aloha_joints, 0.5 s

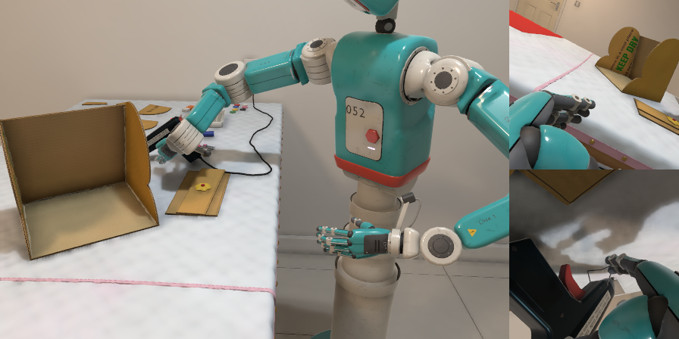R joints 66 62 -85 83 27 -104 -1, 289 -425 63, -60 -80 -3, 57 -40 -72, 63, tips 11 -3 82, 16 87 72, 3 88 77, -7 25 39, -14 25 36. L joints 20 68 -58 106 9 32 119, 275 98 57, -17 -97 -16, -99 17 -2, 63, tips 10 8 81, 14 -69 82, 3 -70 83, -8 -70 80, -19 -69 68. Torso joints 280. Camera 795 476 435, -60 -69 -40, -76 65 0
[0.342, 1.188, -1.013, 1.858, 0.160, 0.552, 2.071, 1.00, 0.010, 0.008, 0.081, 0.014, -0.069, 0.082, 0.003, -0.070, 0.083, -0.008, -0.070, 0.080, -0.019, -0.069, 0.068, 1.153, 1.081, -1.491, 1.443, 0.471, -1.812, -0.023, 1.00, 0.011, -0.003, 0.082, 0.016, 0.087, 0.072, 0.003, 0.088, 0.077, -0.007, 0.025, 0.039, -0.014, 0.025, 0.036, 0.280]

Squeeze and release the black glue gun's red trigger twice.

[0.343, 1.188, -1.014, 1.858, 0.160, 0.552, 2.072, 1.00, 0.010, 0.008, 0.081, 0.014, -0.069, 0.082, 0.003, -0.070, 0.083, -0.008, -0.070, 0.080, -0.019, -0.069, 0.068, 1.094, 1.188, -1.494, 1.489, 0.472, -1.747, 0.016, 1.00, 0.011, -0.004, 0.082, 0.016, 0.087, 0.072, 0.002, 0.088, 0.077, -0.007, 0.024, 0.039, -0.014, 0.025, 0.036, 0.280]
